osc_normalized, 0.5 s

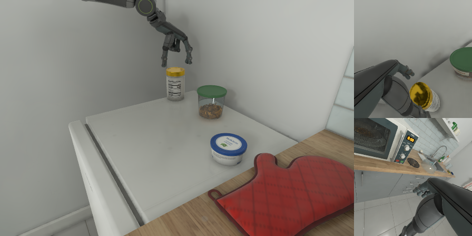R 689 -491 244, 0 0 -100, 100 0 0, 114, tips 18 -13 147, 25 124 148, 5 125 149, -15 125 145, -33 123 122. L 456 878 164, -1 -2 -100, -73 -68 2, 100, tips 18 2 149, 29 -117 150, 7 -116 150, -11 -47 75, -26 -47 68. Camera 661 -26 391, -19 86 -47, 98 22 -1

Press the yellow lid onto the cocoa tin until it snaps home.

[-0.008, -0.013, -0.002, 0.000, 0.000, 0.000, -1.00, 0.000, 0.000, 0.000, 0.000, 0.000, 0.000, 0.000, 0.000, 0.000, 0.000, 0.000, 0.000, 0.000, 0.000, 0.000, -0.059, -0.473, 0.293, 0.000, 0.000, 0.000, -1.00, -0.003, 0.016, -0.004, 0.001, -0.021, -0.005, 0.000, -0.016, -0.004, 0.000, -0.005, 0.013, -0.001, 0.001, 0.015]
